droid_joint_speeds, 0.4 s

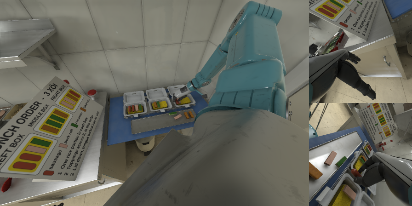R joints -36 115 -36 97 53 35 2, 295 -520 93, 22 -15 -97, 58 81 0, 5, tips 15 34 124, 16 62 125, 6 45 64. L joints -29 21 -8 135 -1 -64 23, 281 237 41, 0 0 -100, -100 0 0, 96, tips 15 12 123, 21 -106 124, 4 -106 125. Torso joints 425. Base. Head -48 49. Camera 86 -57 628, 44 -48 -76, -74 -67 0

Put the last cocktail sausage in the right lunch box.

[-0.45, -0.24, 0.08, -0.99, -0.35, 0.72, 0.44, 1.00, 0.000, 0.000, 0.000, 0.000, 0.000, 0.000, 0.000, 0.000, 0.000, 0.00, 0.00, 0.00, 0.02, 0.00, -0.01, 0.00, 0.00, 0.000, 0.000, 0.000, 0.000, 0.000, 0.000, 0.000, 0.000, 0.000, -0.004, 0.000, 0.000, 0.000, 0.00, 0.00]
